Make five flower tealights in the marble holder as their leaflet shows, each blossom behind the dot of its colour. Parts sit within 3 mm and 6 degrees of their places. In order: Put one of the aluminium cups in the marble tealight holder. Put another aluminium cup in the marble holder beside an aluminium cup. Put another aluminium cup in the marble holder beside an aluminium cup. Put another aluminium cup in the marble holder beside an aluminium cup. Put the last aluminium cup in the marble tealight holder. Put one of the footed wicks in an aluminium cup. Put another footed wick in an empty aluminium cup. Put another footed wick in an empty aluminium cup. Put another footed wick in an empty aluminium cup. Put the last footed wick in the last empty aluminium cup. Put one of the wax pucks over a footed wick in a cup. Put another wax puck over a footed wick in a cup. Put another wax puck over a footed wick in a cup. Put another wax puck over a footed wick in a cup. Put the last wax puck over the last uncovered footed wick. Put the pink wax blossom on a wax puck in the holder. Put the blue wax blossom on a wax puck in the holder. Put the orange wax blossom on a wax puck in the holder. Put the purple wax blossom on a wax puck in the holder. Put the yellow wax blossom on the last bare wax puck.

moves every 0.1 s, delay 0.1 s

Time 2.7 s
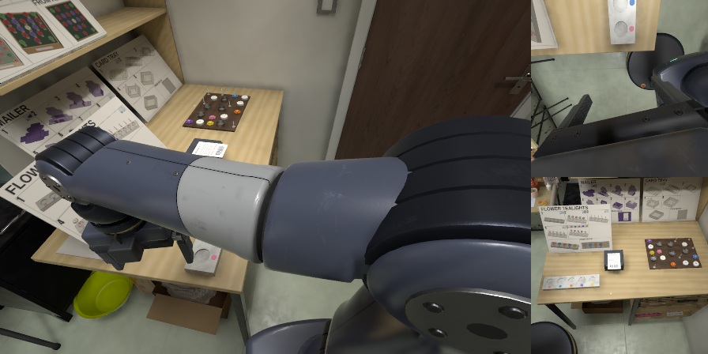C545 R452605295500600500599500511110e528528263 E494545

B529450551
B531448555
B532446556
B534443559
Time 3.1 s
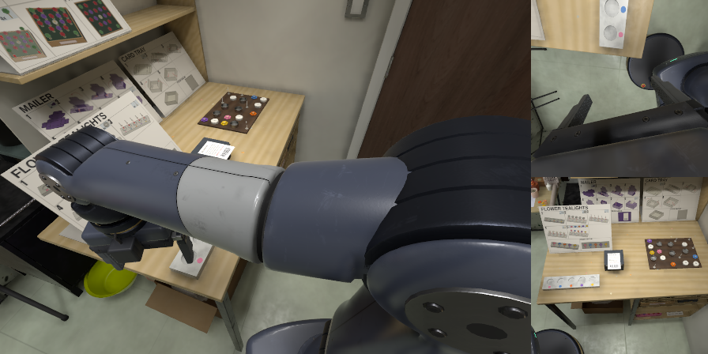C545 R451605295500600500599500511110e527528263 E494545

B535442560
B536441561
B537440563
B538438565
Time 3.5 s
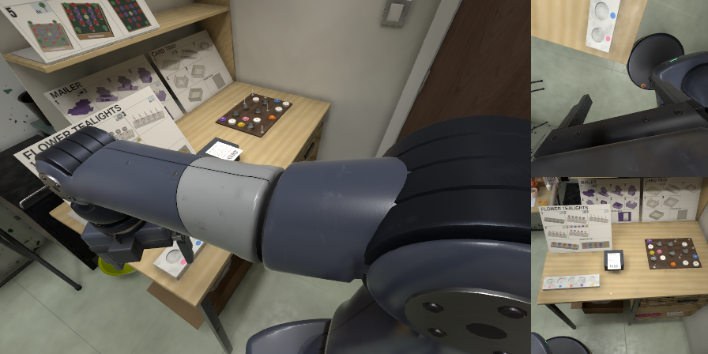C545 R451605295500600500599500511110e528528263 E494545

B538438565
B538438565
B539437566
B539436566
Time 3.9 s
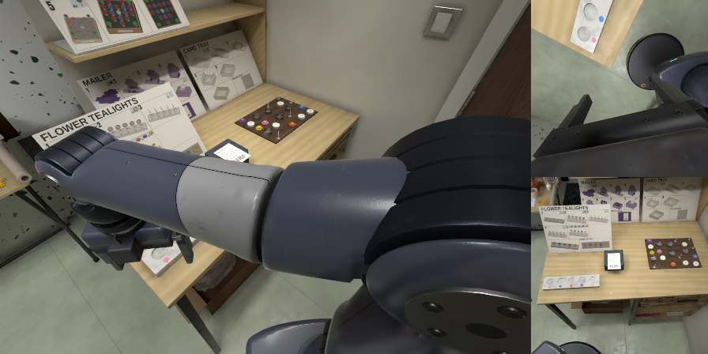C545 R451605295500600500599500511110e528528263 E494545

B539436566
B539437566
B539438566
B538438564
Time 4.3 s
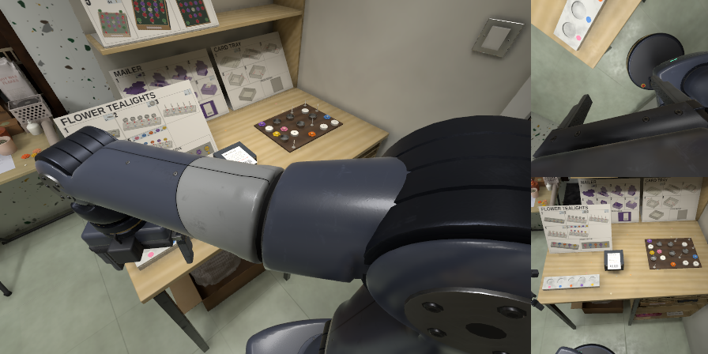C545 R451605295500600500599500511110e527528263 E494545

B536440562
B536441562
B534443559
B534444558
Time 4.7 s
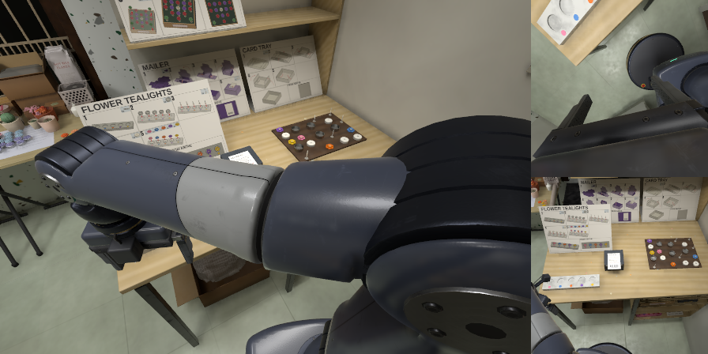C545 R451605295500600500599500511110e527528263 E494545

B532446556
B531448554
B529451551
B527454547
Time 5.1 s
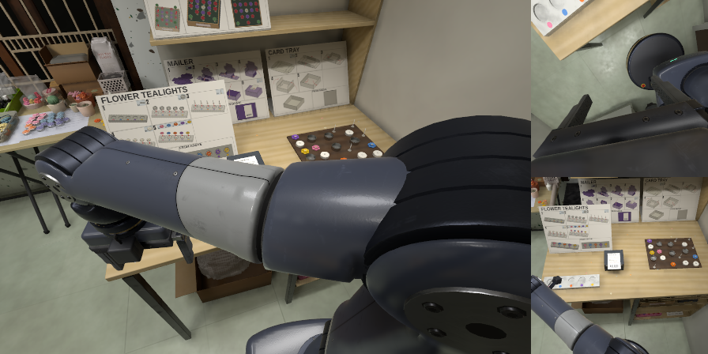C545 R451605295500600500599500511110e527528263 E494545

B526456545
B524459542
B522463539
B520466535
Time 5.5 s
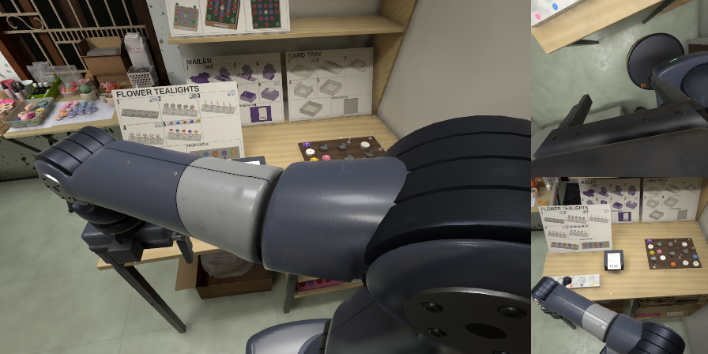C545 R451605295500600500599500511110e527528263 E494545

B518469532
B515473528
B513477524
B511481519
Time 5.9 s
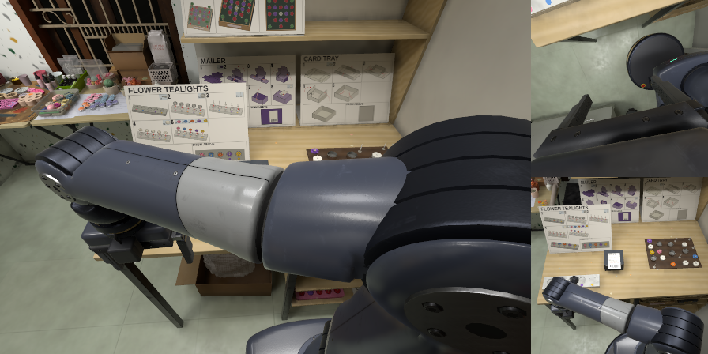C545 R451605295500600499599500511110e527528263 E494545

B509484516
B506488512
B504492508
hold
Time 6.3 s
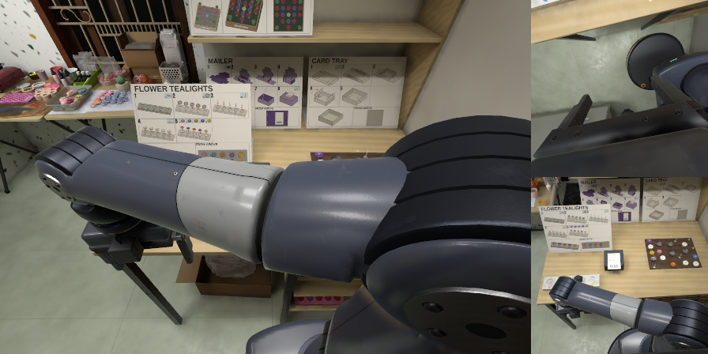C545 R451605295500600499599500511110e527528263 E494545

hold
hold
hold
R506501505500500500460
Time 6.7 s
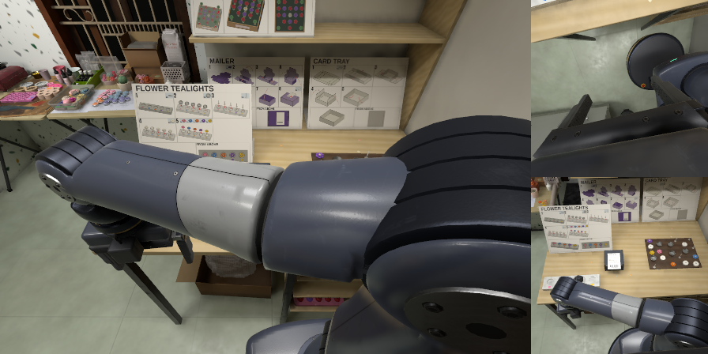C545 R451605295500600500599500511110e528528263 E494545

R513503511501500500460
R523507520502500500460
R531509528502499500460
R536511533502499501460
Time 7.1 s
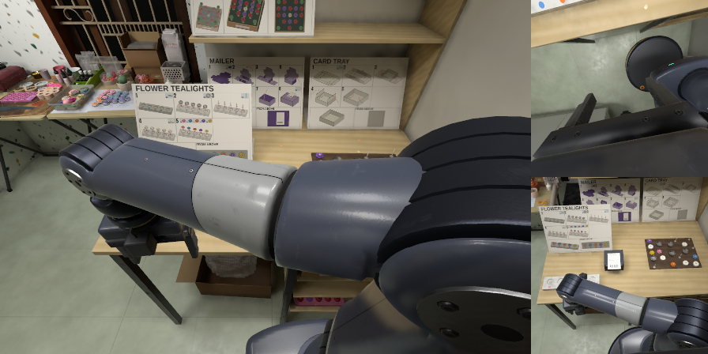C545 R457607300500600501599500511088e530528263 E494545

R539512535503499501467
R540512536503499500500
R539512536503499500500
R539512536504499500500
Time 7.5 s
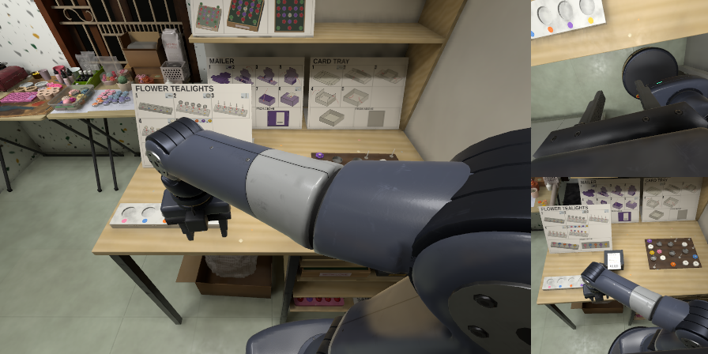C545 R473612315499600504599501512052e535528261 E494545

R540512536
R539512535503500500500
R539512536504499500500
R539512536
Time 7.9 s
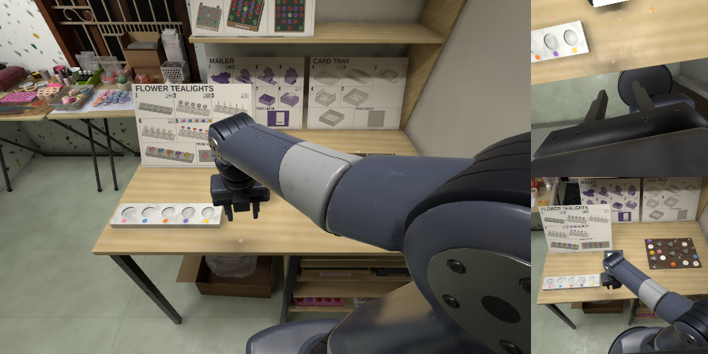C545 R489618330498600508599501513046e535528261 E494545

R539513536503499499500
R539513536504499500500
R539512535504500500500
R539512536503500500500
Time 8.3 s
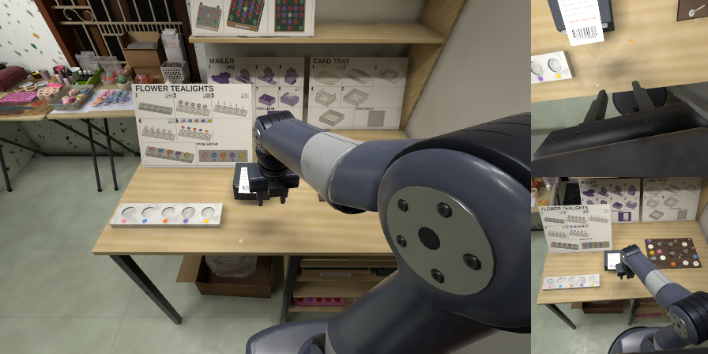C545 R506623346497599512599501515046e533528267 E494545

R539512536503499500500
R539512536503499500500
R539512537503499500500
R539512536503499499500
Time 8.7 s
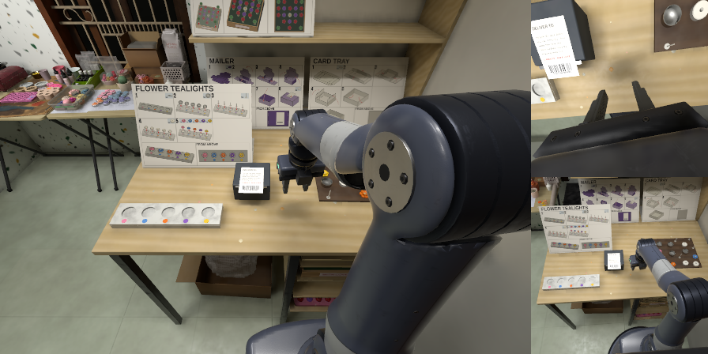C545 R523629362496599516599501516046e534530279 E494545

R539513536504500499500
R538512536504500500500
R538512536503499500500
R536514533503499500500
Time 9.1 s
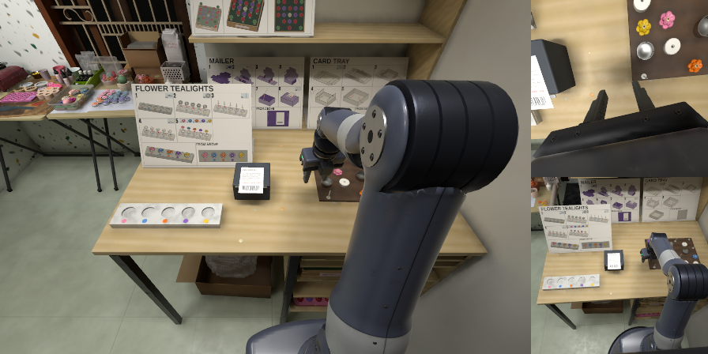C545 R539634378496598520599500517046e538534293 E494545

R531516529
R521515520502500500500
R511513510
R504507503
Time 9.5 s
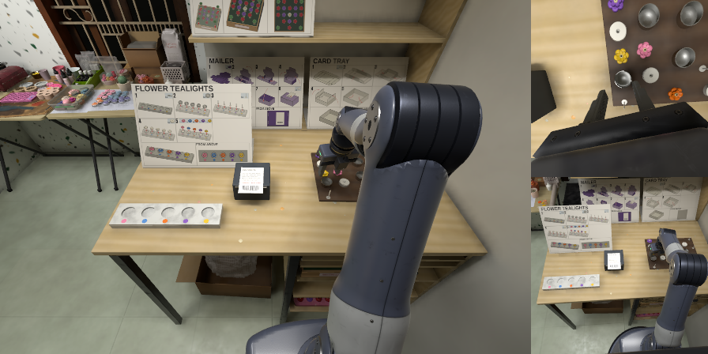C545 R552641390495597523598501518046e543540305 E494545

hold
hold
hold
hold
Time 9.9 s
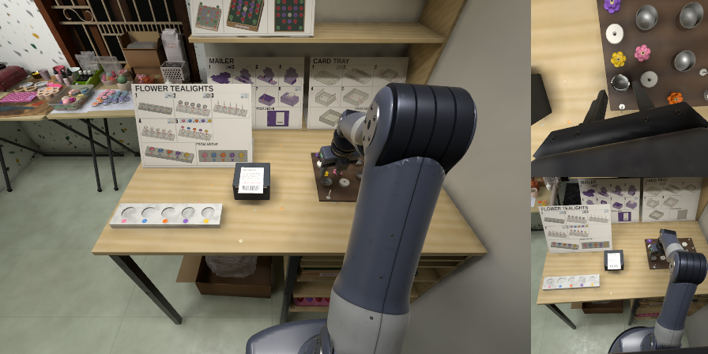C545 R553643391496597524598500517046e544541306 E494545

hold
hold
R500499499
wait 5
R500502502
R500505504
R500507504
R500508503
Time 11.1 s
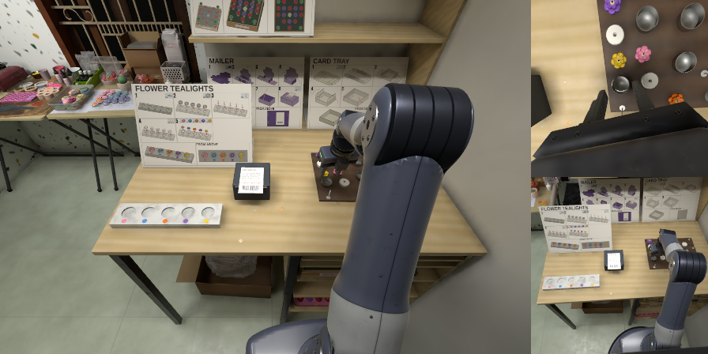C545 R553644392496597524598500517046e544542307 E494545

R500510501
R500513500
R500514499
R500514499
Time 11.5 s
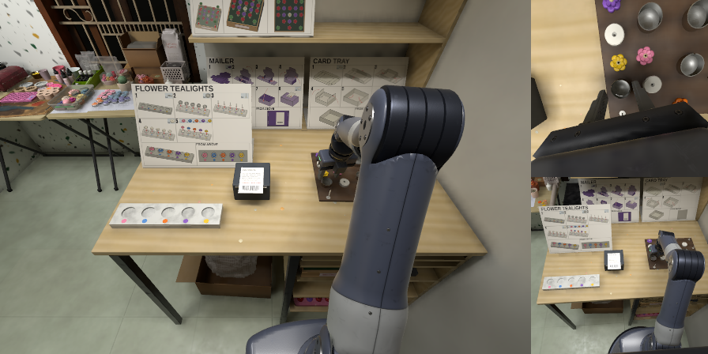C545 R553649393496597523598500517046e545544310 E494545

R501511499
R501507499
R500503499
R500501499
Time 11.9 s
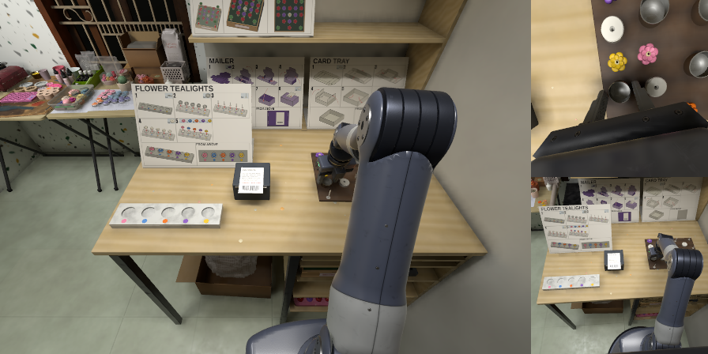C545 R553654393496597524598500517046e545546313 E494545

hold
R500500499500500500497
hold
hold
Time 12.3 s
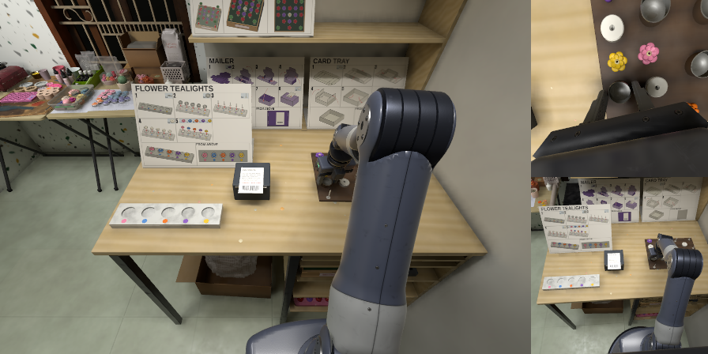C545 R553654393496597524598500517043e545546313 E494545

R500499500500500500497
hold
R500499499500500500497
hold
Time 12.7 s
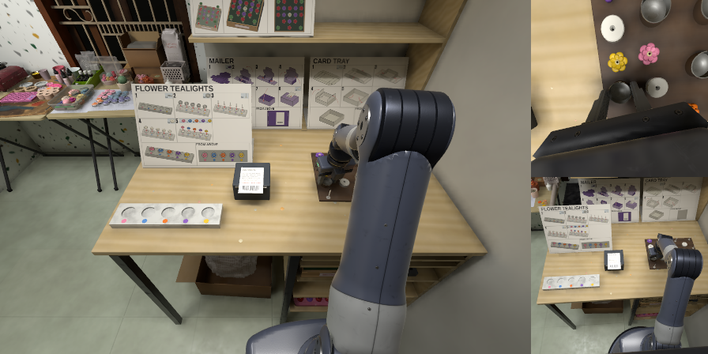C545 R553654393496597523598500517038e545546313 E494545

R501499499501500500497
hold
hold
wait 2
R500492500
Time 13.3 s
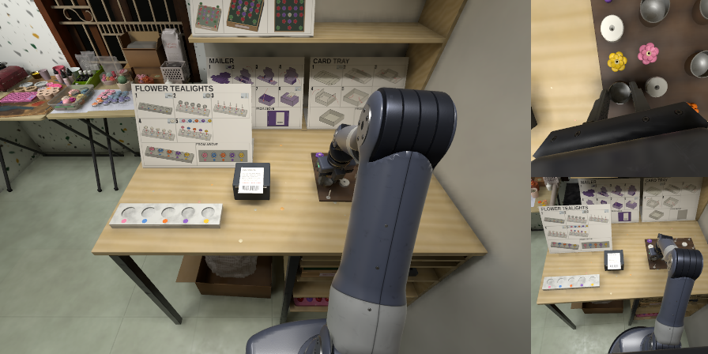C545 R553654393496597524598500517038e545546313 E494545

R500482500
R499468499500499500500
R497457498
R494449498500499500500
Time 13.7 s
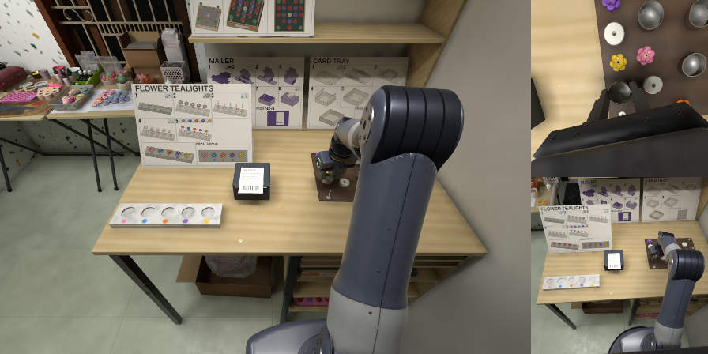C545 R553647393496597524598500518038e544543309 E494545

R489449497499498500500
R481457496
R473469494500499500500
R464486493500498500500
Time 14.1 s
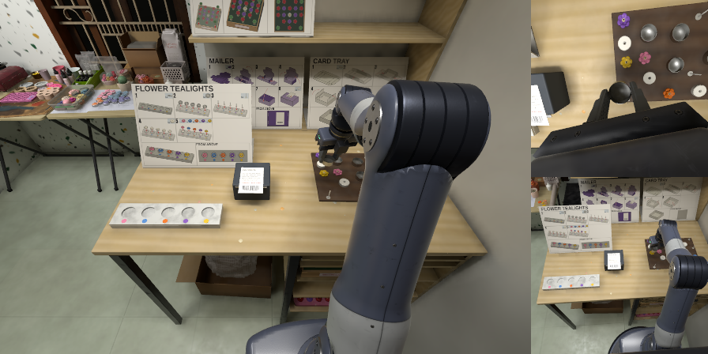C545 R548626392495597523598500520038e541538300 E494545

R456499491500498500500
R450505490500498500500
R447505489
R447505489500498501500
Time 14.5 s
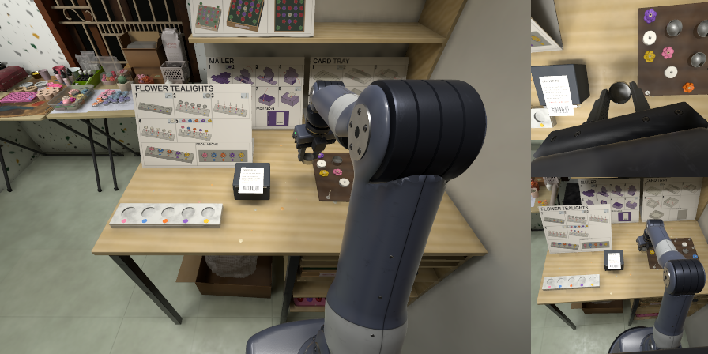C545 R529623388495597523597499523038e535535296 E494545

R447505489500498501500
R447506488500498501500
R447506489500498501500
R448505489500498500500
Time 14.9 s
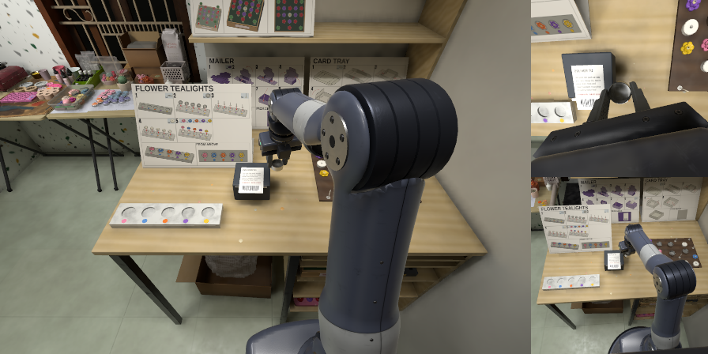C545 R505626383494597523597500525038e528535294 E494545

R448505489500498500500
R447505489500498501500
R447506489500498501500
R448506489500498501500
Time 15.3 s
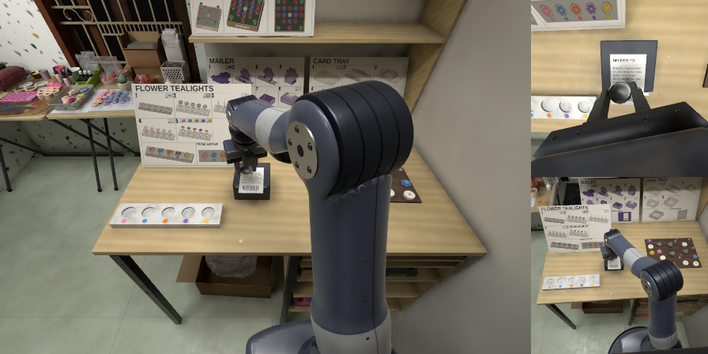C545 R482628378494597523596500528038e519537295 E494545

R447505489500498501500
R447505489500498501500
R448505489500498500500
R447505489500498500500
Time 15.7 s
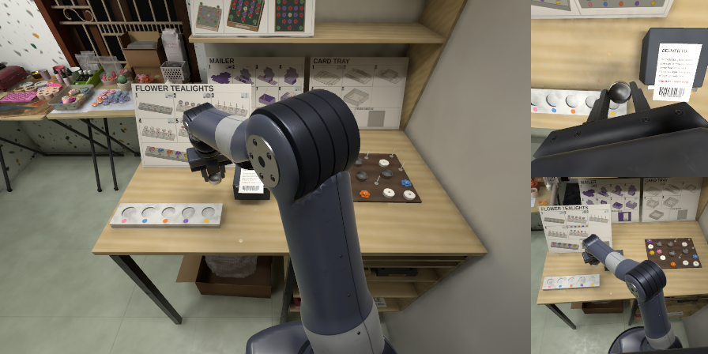C545 R459631374493597523595500530038e509541297 E494545

R447505489500498501500
R447505489500498501500
R447505489501498501500
R448506489501498501500
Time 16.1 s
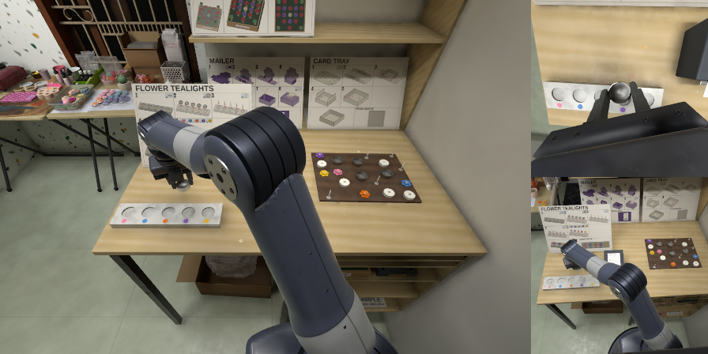C545 R435633369492597522594500533038e496548300 E494545

R448505489500498501500
R448505489500498500500
R448506489500498500500
R453511490500498501500
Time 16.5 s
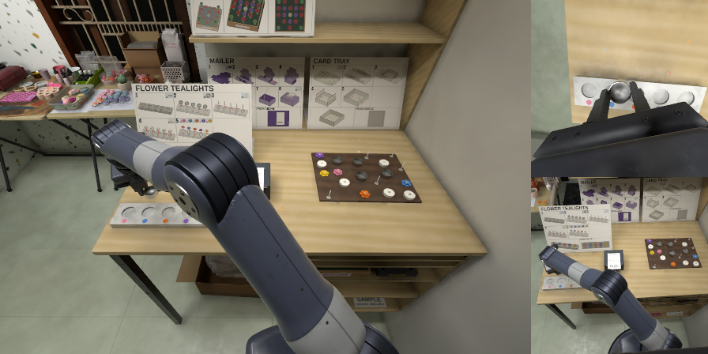C545 R412636364492597523593500536038e482559301 E494545

R460516491500498501500
R475518494
R489516497
R498508500
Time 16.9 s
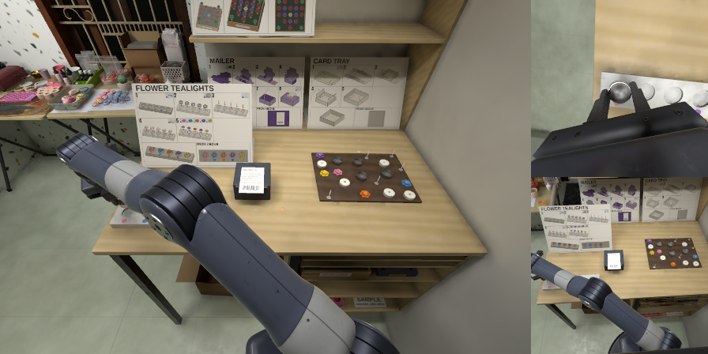C545 R395643360491597522593500538038e471573302 E494545

R501502500
hold
hold
hold
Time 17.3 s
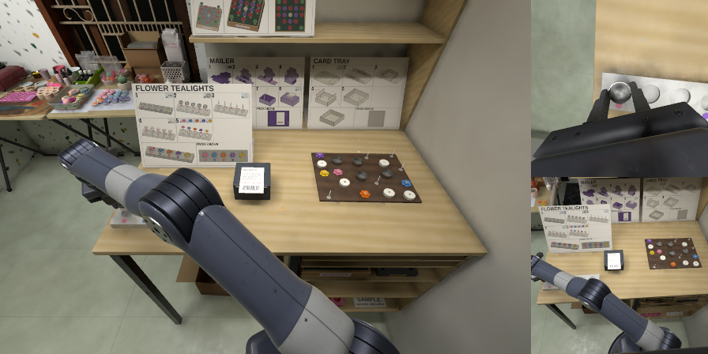C545 R394645360491597522593500538038e470574303 E494545

hold
hold
R502498499
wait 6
R501502497
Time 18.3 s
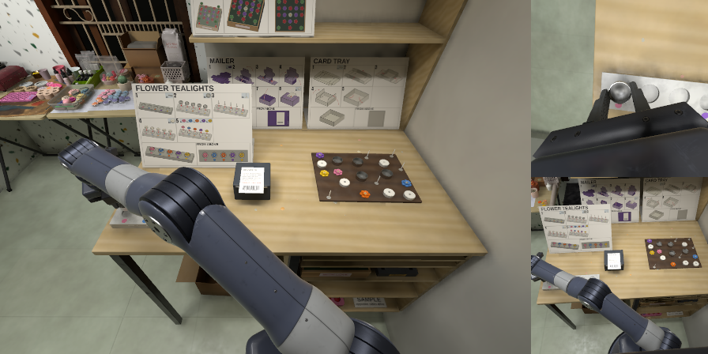C545 R394645360491597522593500538038e470573302 E494545

R501506495
R501508496
R500509497
R500510498
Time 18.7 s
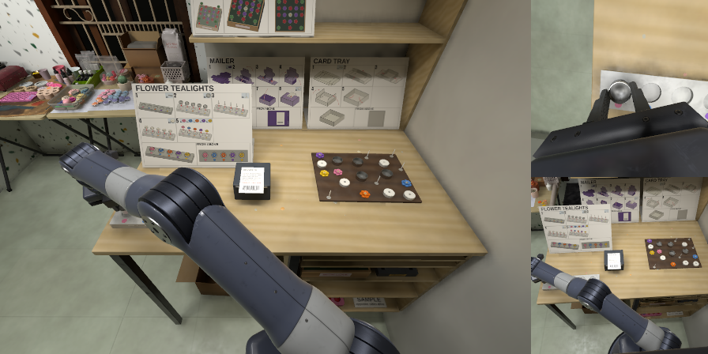C545 R394648359491597522592500538038e470573302 E494545

R501509499
R501506499
R501502499500500500509
hold
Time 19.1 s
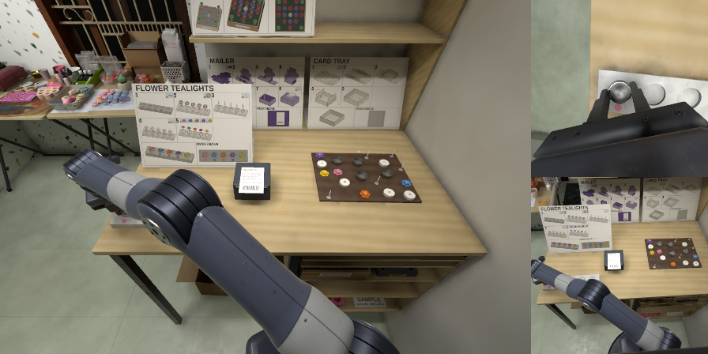C545 R394652358491597522593500538038e469574302 E494545

hold
hold
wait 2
R502492500
R503483500
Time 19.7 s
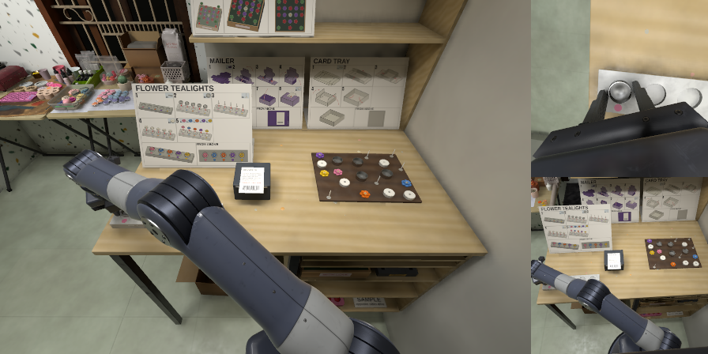C545 R394652358491597522593500538047e469574302 E494545

R511474503
R522471507500501500500
R536476512499502500500
R545485515499503500500
